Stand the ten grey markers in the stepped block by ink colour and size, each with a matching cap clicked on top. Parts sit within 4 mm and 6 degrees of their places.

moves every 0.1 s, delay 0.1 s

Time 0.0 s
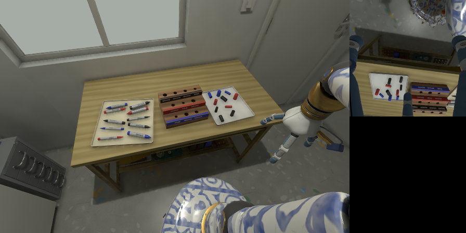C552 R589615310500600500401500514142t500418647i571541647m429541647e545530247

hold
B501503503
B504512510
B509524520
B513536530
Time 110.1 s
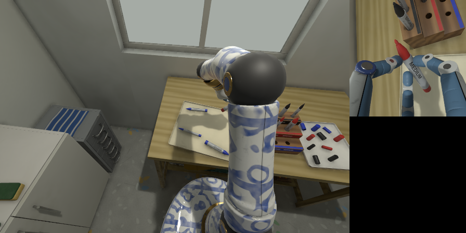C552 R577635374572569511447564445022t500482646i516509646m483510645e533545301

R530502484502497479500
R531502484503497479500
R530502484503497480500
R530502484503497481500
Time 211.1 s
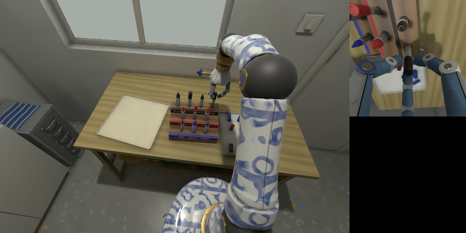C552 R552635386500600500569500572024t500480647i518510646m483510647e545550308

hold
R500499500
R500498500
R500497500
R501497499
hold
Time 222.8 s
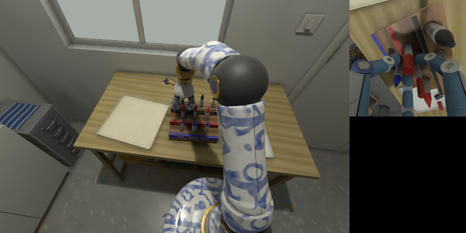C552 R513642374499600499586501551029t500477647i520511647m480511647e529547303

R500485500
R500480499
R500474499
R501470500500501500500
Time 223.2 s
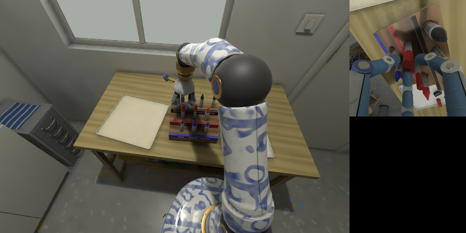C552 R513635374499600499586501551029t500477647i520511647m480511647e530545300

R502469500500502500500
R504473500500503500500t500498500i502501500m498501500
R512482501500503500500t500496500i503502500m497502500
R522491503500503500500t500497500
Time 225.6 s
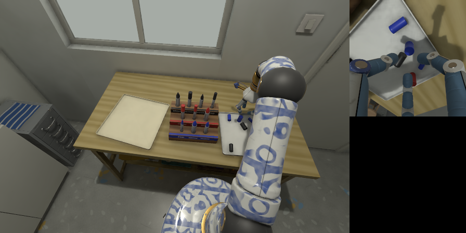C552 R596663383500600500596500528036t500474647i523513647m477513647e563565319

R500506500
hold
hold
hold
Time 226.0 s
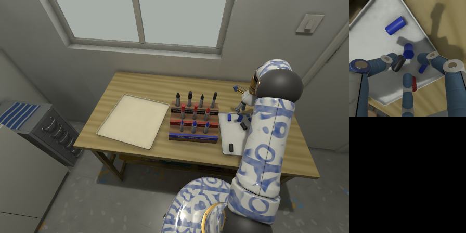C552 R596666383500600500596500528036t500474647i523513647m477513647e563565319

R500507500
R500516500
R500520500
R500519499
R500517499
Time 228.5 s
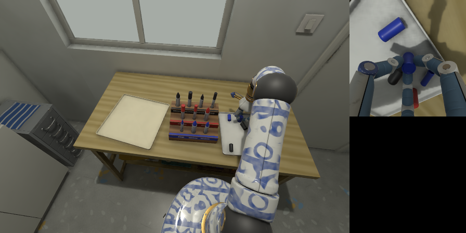C552 R596677383500600500596500528018t500484647i516510647m485508646e565571322

R500488500500502500500
R498478499500506500500
R494468498500510500500
R486461495500514500500
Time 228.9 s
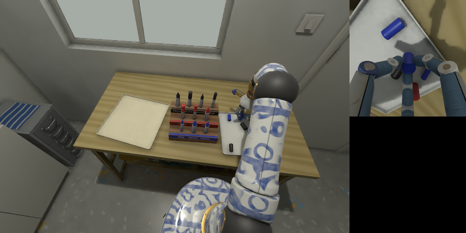C552 R595669382500600500598500520018t500484647i516509647m485508646e562566320

R476458491500516500500e483471481
R468460488500515500500t500509496i490493495m510495496
R464462486499514500500i488493494m511494495
R461463486499514501500t500510495i487492493m512493494
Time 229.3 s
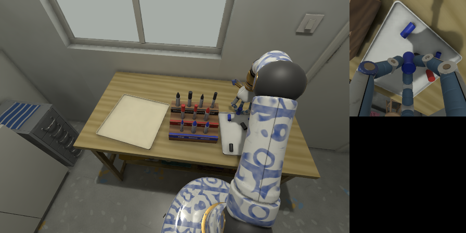C552 R581650377501600501600499496018t500484647i516509647m485509646e554553311

R461464485499514501500
R461465485499514500500
R460466485499514500500
R457469485499514500500
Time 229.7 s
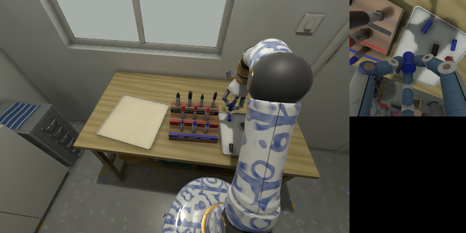C552 R567637372500600501598500478018t500484646i516509646m485509646e544544300

R456474483499515500500
R453483482499516500500
R452491482499517501500
R451499482500518501500
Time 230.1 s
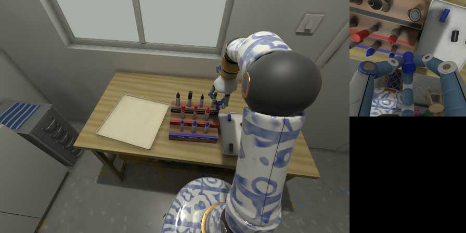C552 R548630365500600500590500457018t500484646i516509646m485509646e538538290

R451506482500518500500
R458513484499517500500
R466517487499516500500
R478515492500512501500
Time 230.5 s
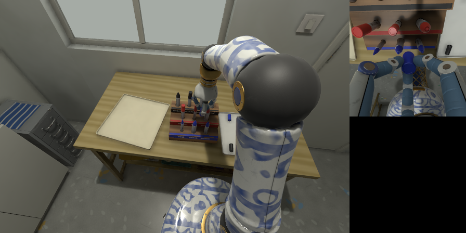C552 R530634359501600500577499436018t500484646i516509646m485509646e532537286

R488510495500507501500t500509496i488492494m511494494
R496504498500503500500t500507497i491494496m508495496
R499501500500501500500
hold
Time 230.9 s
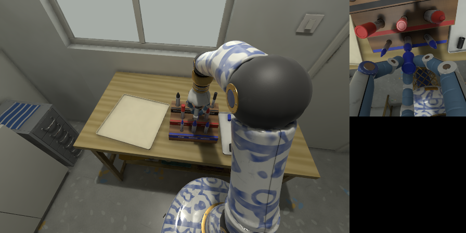C552 R527637358500600500572500431018t500484647i516510647m485509646e531537286

hold
R500504501
R499508501
R499510501
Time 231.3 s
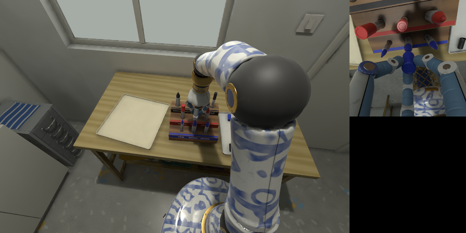C552 R526638358500600500572500431018t500484647i516510647m485509646e531537287

R499511500500501499500
R500512500
R500512500500500500500
R501510500
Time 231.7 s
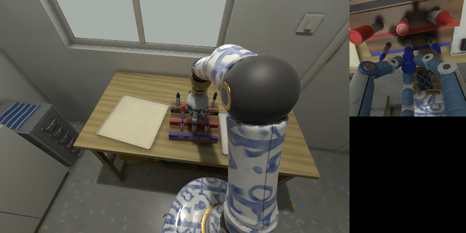C552 R526643358501600500572499430018t500484647i516510647m485509646e530538289

R500509500
R500508500
R500507500
R500507500
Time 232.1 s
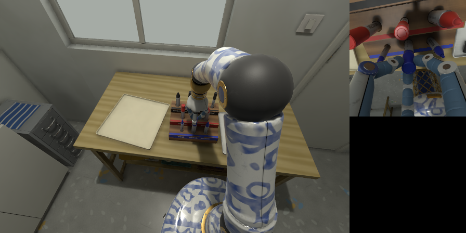C552 R526647358501600500572499431018t500484647i516510647m485509646e529539291

R500507500
R500507500
R501506500
hold
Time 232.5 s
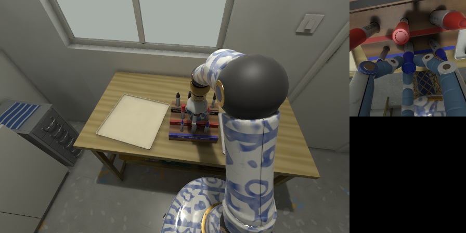C552 R526649358501600500572500431018t500484647i516510647m485509646e529540292

R500502500i489493494m509494495
Rt500509496i488492494m511494495
Rt500510496i487492493m512493494
Rt500508497i490494495m509495496
Rt500502499i497498499m503498499
R500501500t500499500i501500500m499500500
R500500500t500498500i501501500m499501500
Rt500498500i501501500m498501500
R500498500t500498500i502501500m498501500
Rt500494500i505503500m495503500
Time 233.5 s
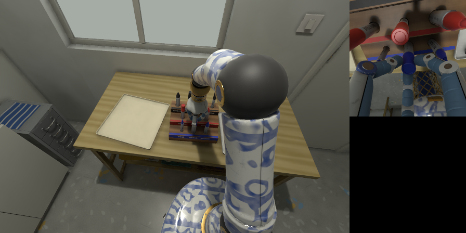C552 R526649358501600500572500431022t500482647i518511647m483510647e529540292

R500498500t500494500i504502500
Ri502501500
hold
hold
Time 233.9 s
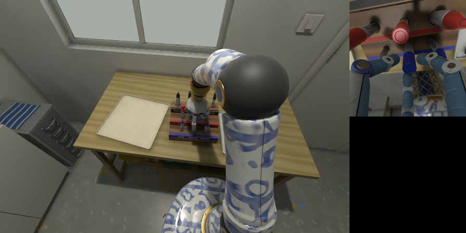C552 R526649358501600500572500431033t500476647i521513647m479512647e529540292

R500495500
R500490500
R500485500
R502481500500501500500
R507475501500504500500
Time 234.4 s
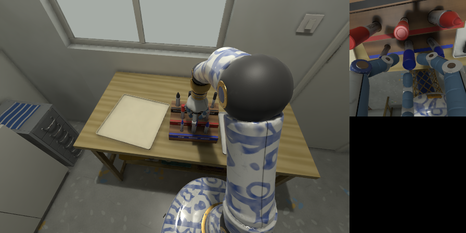C552 R526644358501600500572500430033t500476647i521513647m479512647e530538289

R515471503500506500500
R527470506500507500500
R538473508500508500500t500497500i502501500m498501500
R546483510500509500500t500495500i504502500m496502500
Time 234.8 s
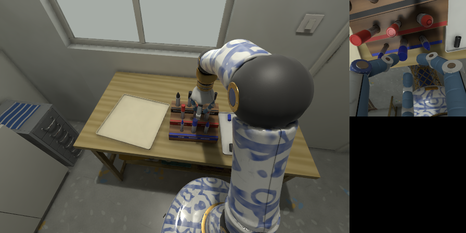C552 R534633360501600501566500425033t500475647i521513647m479512647e534536286

R549495511500509500500i504502500m496502500
R550508512499509500500
R549517511500509500500
R546526511500508500500
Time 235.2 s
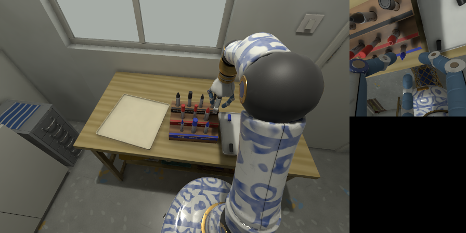C552 R555632364500600500555500416042t500471647i525515647m475514647e538539292

R543530509500507499500
R542533509500507499500
R541534509501508500500
R542535509501508500500
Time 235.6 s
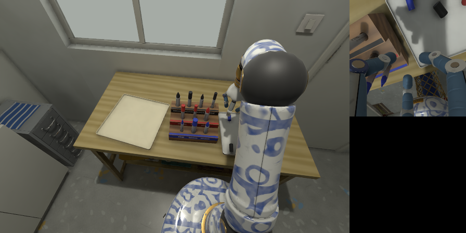C552 R573645368500600499546499411042t500471647i525515647m475515647e544546304

R542534509501507500500
R541535509501507499500
R538535508501507499500
R532534507501508500500
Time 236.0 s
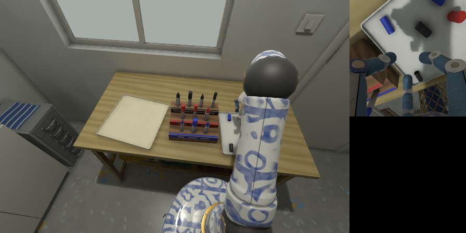C552 R590659371500600499536499407042t500471647i525515647m475515647e552557315

R524529506501508500500
R514521503501506499500
R505513501500503499500
R501505500500501500500
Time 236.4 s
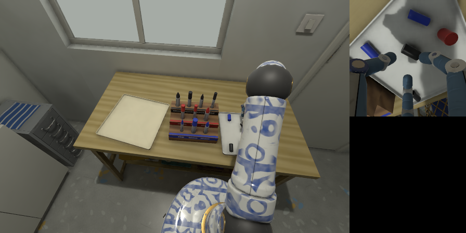C552 R599670373500600500527500404042t500471647i525515647m475515647e556564320

R500502500
hold
hold
R499507501
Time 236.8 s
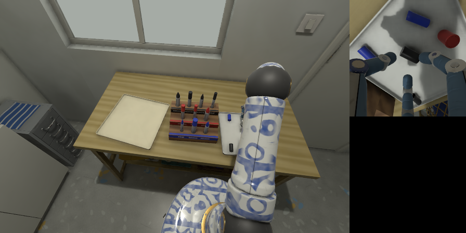C552 R599671373500600500526500404042t500471647i525515647m475515647e557564320

R498515501
R499520502
R499519501
R500517500
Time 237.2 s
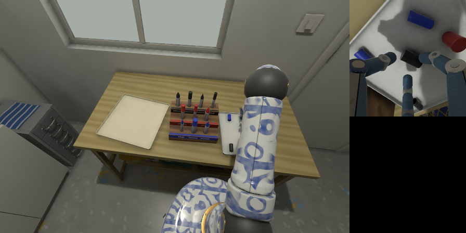C552 R598677374500600500526500404042t500471647i525515647m475515647e557568322

R499514499
R500509500
hold
R500500500
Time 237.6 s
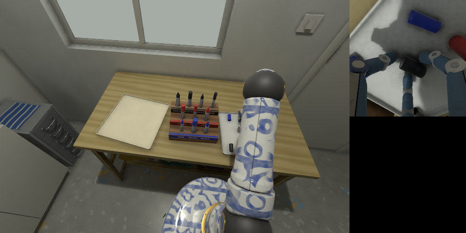C552 R598682374500600500526500404042t500471647i525515647m475515647e558570324

Rt500503500i497498500m502499500
Rt500506500i495497500m504498500
R500500500500499500500
Rt500506500i495497500m504497500
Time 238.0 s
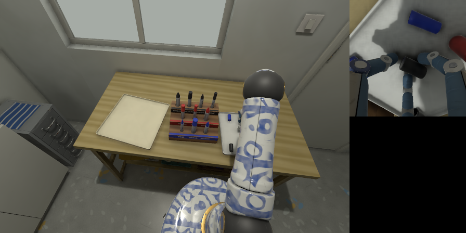C552 R598682374500600500527500404034t500476647i522512647m477513647e558570324

Rt500506500i495497500m504497500
Rt500506500i495497500m504497500
Rt500506500i495497500m505498500
Rt500501499i498499499m502500499
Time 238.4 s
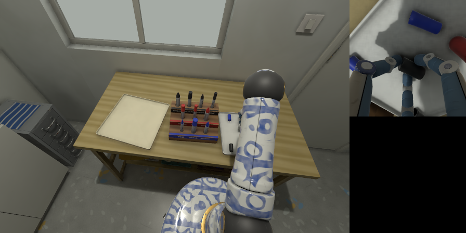C552 R598682374500600500527500404025t500481647i518510647m481511647e558570324

Rt500504498i494497497m506497497
hold
Rm505497498
hold
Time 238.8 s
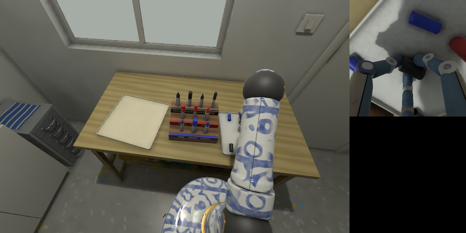C552 R598682374500600500527500404023t500482647i517510647m481510646e558570324

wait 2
R500494500t500506497i491495496m508495496
R500487500t500507497i490495495m509495496
R500475500m510495496
R499465500500498500500
